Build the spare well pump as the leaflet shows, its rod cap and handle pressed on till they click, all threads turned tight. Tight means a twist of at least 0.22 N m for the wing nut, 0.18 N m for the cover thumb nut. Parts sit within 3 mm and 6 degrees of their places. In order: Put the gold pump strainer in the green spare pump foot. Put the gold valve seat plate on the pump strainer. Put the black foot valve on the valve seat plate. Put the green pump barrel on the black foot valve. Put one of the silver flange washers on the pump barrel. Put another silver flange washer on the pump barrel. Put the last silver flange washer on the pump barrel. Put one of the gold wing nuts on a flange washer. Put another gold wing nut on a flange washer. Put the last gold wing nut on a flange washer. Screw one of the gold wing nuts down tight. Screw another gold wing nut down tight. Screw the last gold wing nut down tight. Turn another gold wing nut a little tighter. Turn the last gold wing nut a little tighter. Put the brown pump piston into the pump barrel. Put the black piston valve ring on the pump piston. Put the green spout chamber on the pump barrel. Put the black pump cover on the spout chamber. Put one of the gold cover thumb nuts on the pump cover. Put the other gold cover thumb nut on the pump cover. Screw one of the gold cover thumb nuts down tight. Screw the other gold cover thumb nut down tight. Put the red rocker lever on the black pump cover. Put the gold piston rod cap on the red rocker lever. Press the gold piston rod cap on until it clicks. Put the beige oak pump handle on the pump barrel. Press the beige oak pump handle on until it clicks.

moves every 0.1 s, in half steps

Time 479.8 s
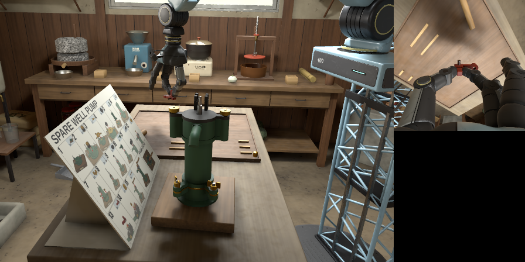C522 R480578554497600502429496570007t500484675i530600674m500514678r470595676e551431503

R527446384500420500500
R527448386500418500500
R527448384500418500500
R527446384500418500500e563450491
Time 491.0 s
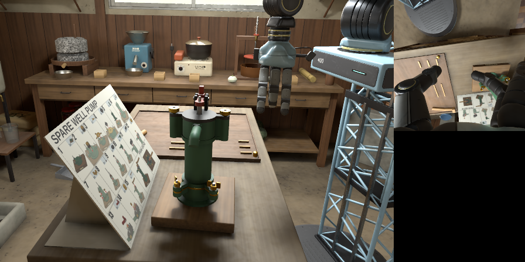C522 R559568480500600496476496403064t500447676i530625657m500535662r470624657e605395503

R515558564502504500500t500510491m500490498
R497562564504506500500t500511486m500490499
R485564561t500510486
R482566554502504498500t500510490m500495500
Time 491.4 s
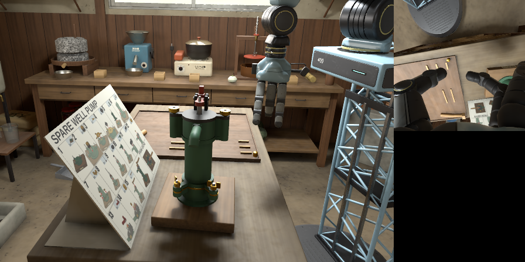C522 R559581494500600498474498404038t500462663i530625657m500523660r470624657e589401504

R482570550502504498500t500508495m500495500
R483576540502504500500t500507499
R488580531t500506500
R494574521502502502500t500506501
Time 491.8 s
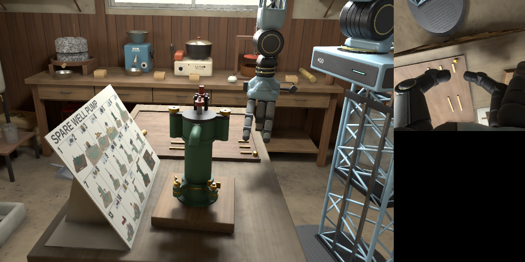C522 R556598503501600499471499404025t500471657i530625657m500519660r470624657e567414508

R496566514t500506500
R499554506502502500500t500505500
R498540502t500505500
R500522500t500501499m500497499
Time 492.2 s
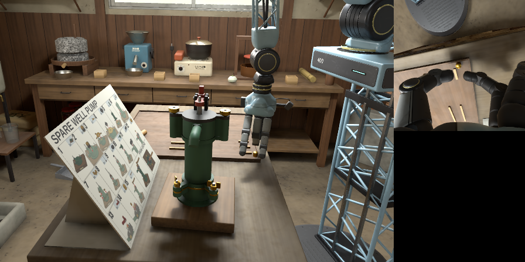C522 R555609505501600501470501405019t500476658i530625657m500518660r470624657e555426507

R502510502t500504498i500497503m500492497r500495504
Rt500499500i500500499m500500501r500501500
R500500500t500501501i500501499m500503502
Rm500505502
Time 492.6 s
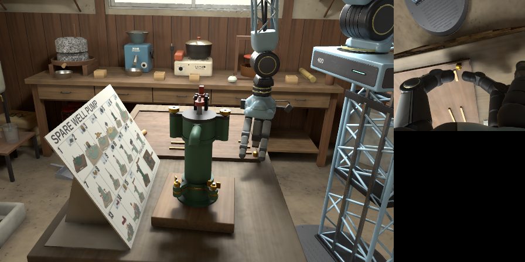C522 R555611505500600501470501405014t500478657i530623658m500515659r470623658e553427507

hold
Rt500501500m500501500
hold
R500504500
R500520500
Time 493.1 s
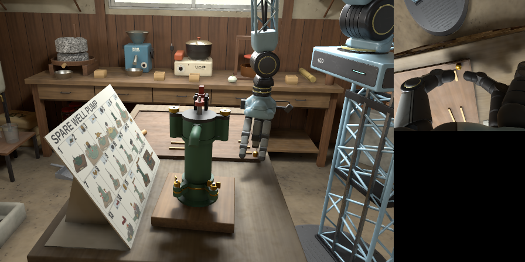C522 R555612505500600501470501405016t500479658i530625657m500518660r470624657e553427507

R498534502
R496536502e464538514
R498530500e470532515
R502516502e485518506
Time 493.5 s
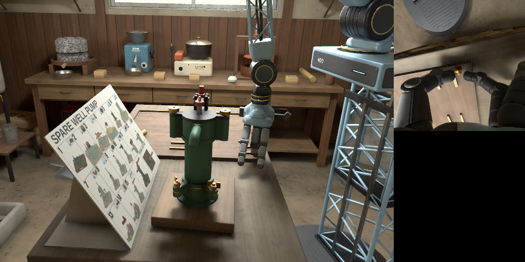C522 R555618505501600501470501405016t500479658i530625657m500518660r470624657e546435508

Re496504502
hold
hold
Rt500502500m500498500
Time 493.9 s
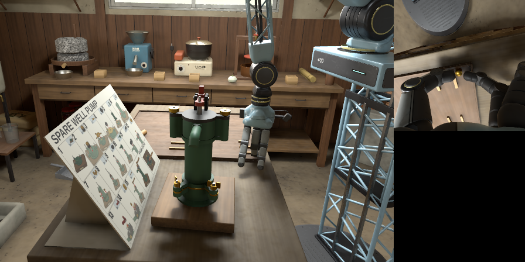C522 R555619505500600501470501405016t500479658i530625657m500518660r470624657e546435508

Rt500505500m500495500
Rm500495500
Rt500504500m500495500
Rt500501500m500498500
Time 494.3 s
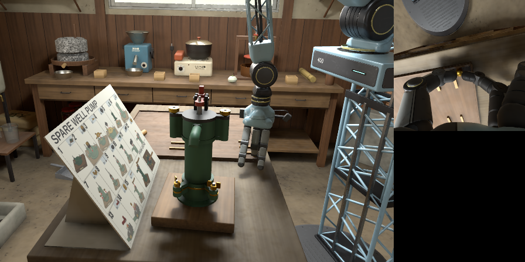C522 R555619505500600501470501405008t500483658i530625657m500515661r470624657e546435509

Rt500500499i500498501m500497498r500499501
Rt500502498i500495504m500494496r500494505
Rt500504497i500493506m500492495r500493506
R500498500i500492506r500492506
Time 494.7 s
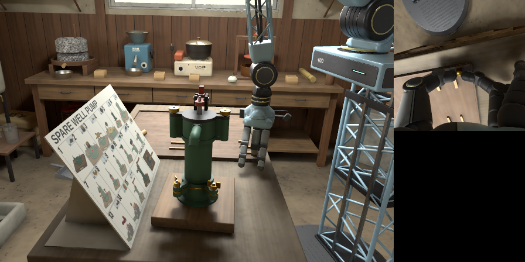C522 R555619505500600501470501405008t500482658i530619661m500514660r470619662e546435509

R500490500t500505497i500492506m500492496r500492506
R500482500i500492506r500492506
R500476500i500492505r500492505
R500472500i500492505r500492505
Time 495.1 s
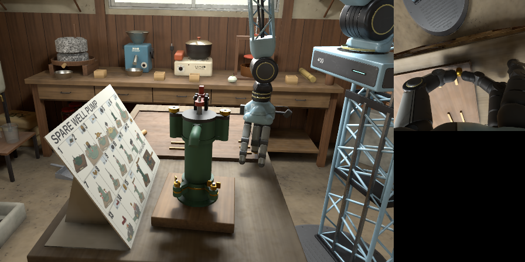C522 R555615505500600500470501405008t500482658i530609669m500514660r470609669e549432508

R498468500i500492505r500492505
R500470500i500492505r500492505
R500482500i500492504r500492504
Ri500493503r500494503
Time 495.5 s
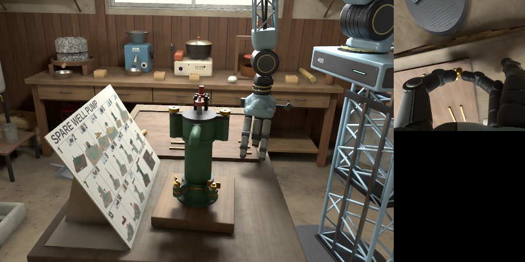C522 R555610505500600500470500405008t500482658i530600674m500514660r470600674e554426508

Ri500495502r500495502
hold
R500494500
R500468500500496500500
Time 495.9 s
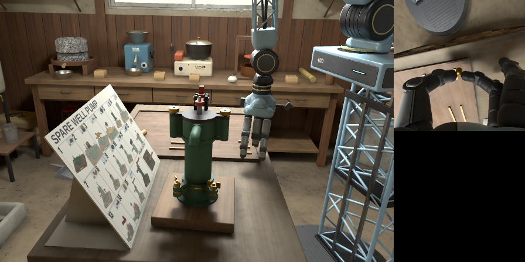C522 R555609505500600501470501405008t500482658i530596675m500514660r470596676e554425508

R498440498500490500500
R501418492500482500500
R498408486500476500500
R493402471500470500500
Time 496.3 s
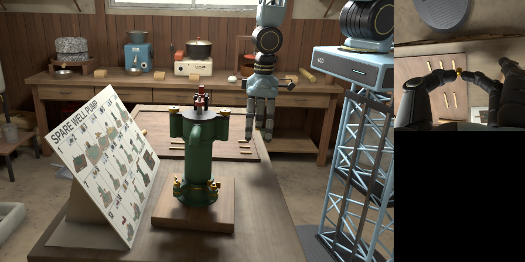C522 R555591503500600500485500401008t500482658i530596675m500514660r470595676e572410507

R493400457500464500500
R491406437500460500500
R487414420502456498500
R480424409502454498500
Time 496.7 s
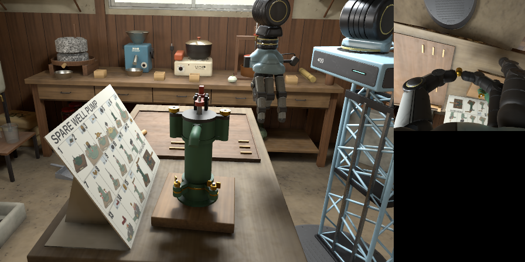C522 R552571488500600500516500401008t500482658i530596675m500514660r470595676e595398505

R475432402500454500500
R465436403500452500500
R454438408500452500500
R442442413500452498500
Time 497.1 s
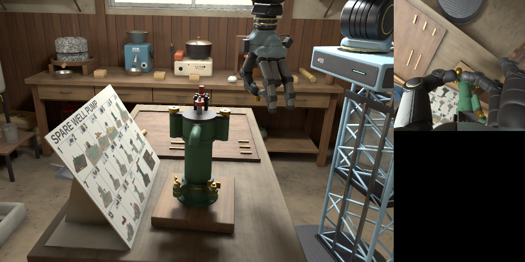C522 R544557468500600501550501414008t500482658i530596675m500514660r470595676e603395504

R431444420498454498500
R422448427498456500500e476514485
R415450432498458502500
R413452434500460500500
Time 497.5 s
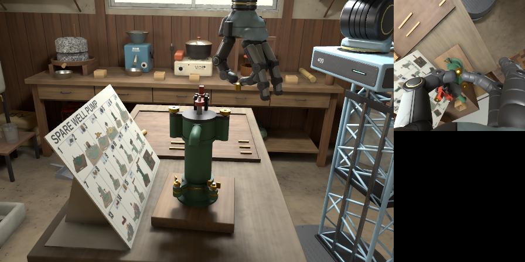C522 R527545452500600500576500435008t500482658i530596675m500514660r470595676e597398501

R409456437500464500500
R408468439498470502500
R414480440498476502500
R437506454500486502500
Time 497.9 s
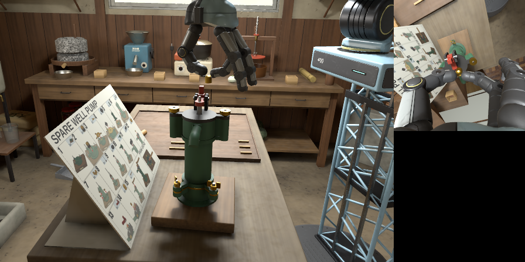C522 R507539439500600500588500453008t500482658i530596675m500514660r470595676e586405497

R463532474
R485532490
R494516497498500502500
hold
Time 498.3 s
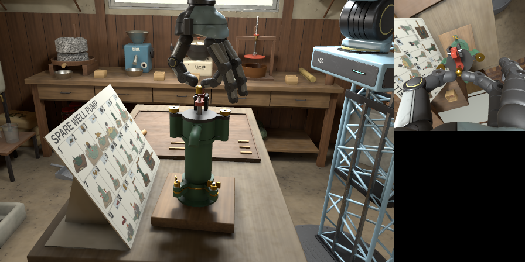C522 R504544436500600500589500454008t500482658i530596675m500514660r470595676e580410493

R500502500
hold
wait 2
R502502500
R504506500
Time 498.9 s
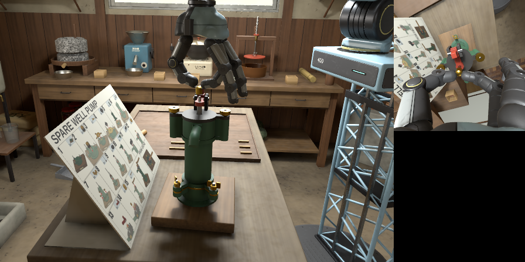C522 R504544436500600500589500454008t500482658i530596675m500514660r470595676e580410493

R502508500
R500508500
R500506500
R500506500
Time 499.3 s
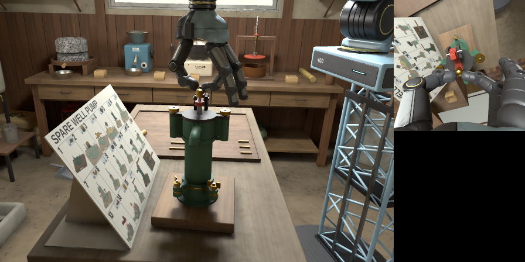C522 R504546436500600500589500454008t500482658i530596675m500514660r470595676e579410493

R500506500
R500508500
R500508502
R500508502
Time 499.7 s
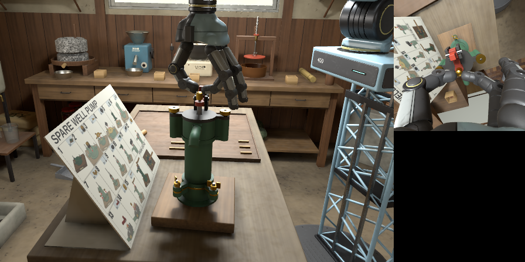C522 R504548436500600500589500454008t500482658i530596675m500514660r470595676e579411492

hold
R500502500
hold
hold
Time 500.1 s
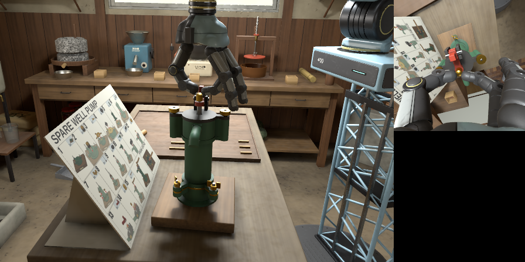C522 R504548436500600500589500454008t500482658i530596675m500514660r470595676e578411492

R500506502t500509495i500503499m500486493r500503498
R500510502t500515491i500504498m500477486r500504498
R500514500t500518489i500501499m500473482r500502499e499506490
R500518500i500498501m500472482r500499501
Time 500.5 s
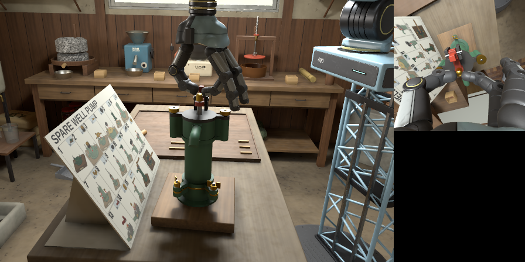C522 R504549436499600500589501454008t500483657i530598674m500515660r470598674e578411492

R502522500r500497502
R500526502i500498501m500471481
R500530502t500517490i500498501r500498501
R500534502
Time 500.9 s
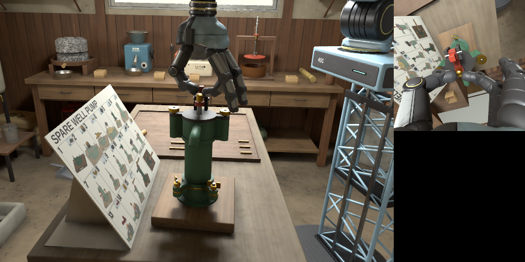C522 R504549436499600500589501454009t500483657i530596675m500515660r470596676e578411491

R500536502
R500536502
R500536500
hold
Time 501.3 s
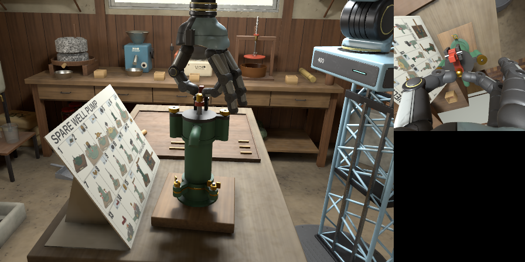C522 R504550436499600499589501454009t500483656i530595676m500515658r470595676e578412491

hold
Rm500472484
R500530502t500513494m500478489
R500520502t500504498m500491497
R500508502t500499500m500499500
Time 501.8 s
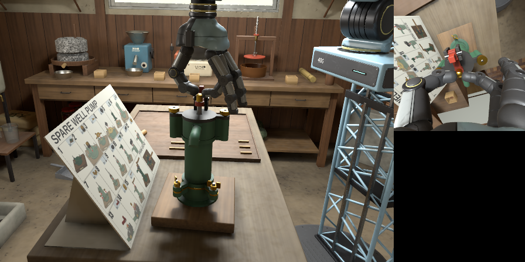C522 R504550436499600500589501454009t500483655i530595676m500515658r470595676e578412491

R500500502
R500494500t500499500m500501501
R500494500t500498500
hold
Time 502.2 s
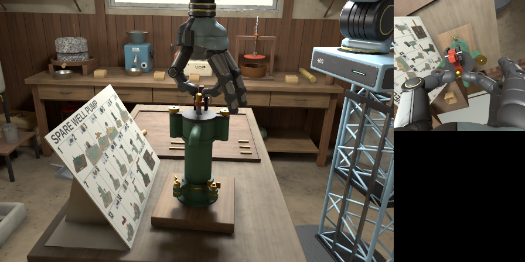C522 R504550436500600500589500454010t500481656i530595676m500515658r470595676e578412491

Rm500501500
hold
hold
Rt500500502i500530481m500499502r500530481
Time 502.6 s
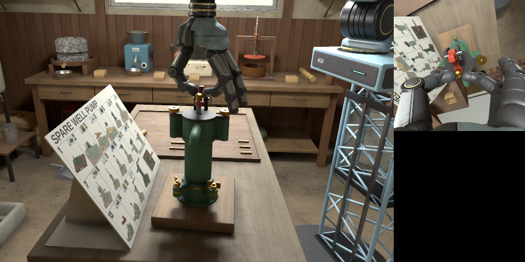C522 R504550436500600500589500454012t500481656i530597675m500516658r470596676e578412491

Rm500497502
hold
Rm500495500
Rm500495500
Rt500501500m500499500
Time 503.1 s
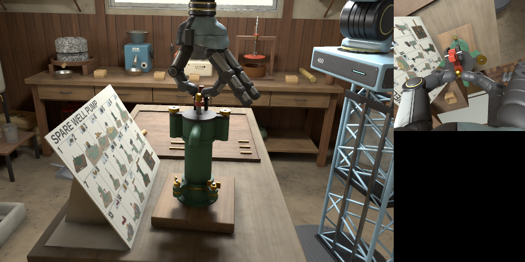C522 R504549436500600500589500454008t500481658i530623658m500512661r470624657e578411492

Rt500502499i500500499m500497498r500498502
Rt500503498i500497503m500496497r500493506
R500498500t500503498i500495504
R500496500i500496503r500493505
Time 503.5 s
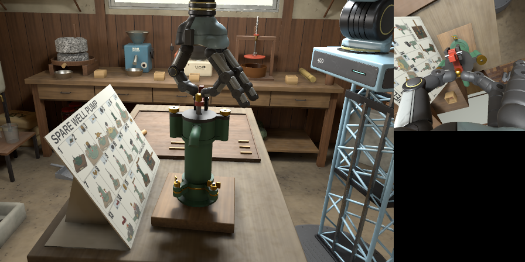C522 R504549436500600500589500454008t500482658i530619662m500513660r470619662e578411492

R500492500r500494504
R500490500i500495504r500493505
R500488502i500494504r500494504
R500490500
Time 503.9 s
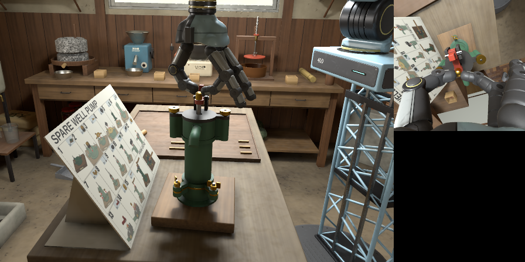C522 R504548436500600500589500454008t500482658i530614666m500512660r470611667e579411492

R500492500
R500494500i500497502r500498501
hold
hold
R500506500i500502499r500503499
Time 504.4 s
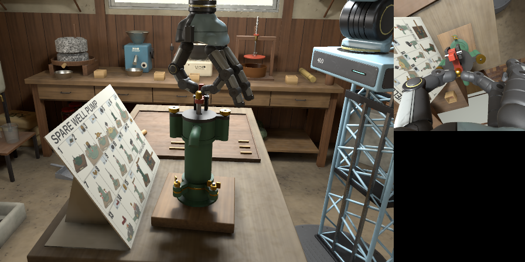C522 R504548436500600500589500454008t500482658i530609669m500512660r470608669e579411492

R500514500i500505497r500505497
R500516502i500505496r500506496
R500514502i500504497
R500518500i500503497r500504497
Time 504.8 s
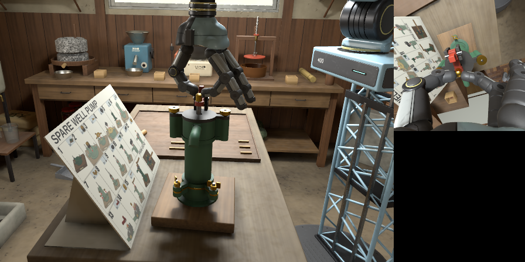C522 R504550436499600500589501454008t500482657i530614666m500513659r470614665e578412492

R500520500i500503498
R500524500
R500526500
R500528500
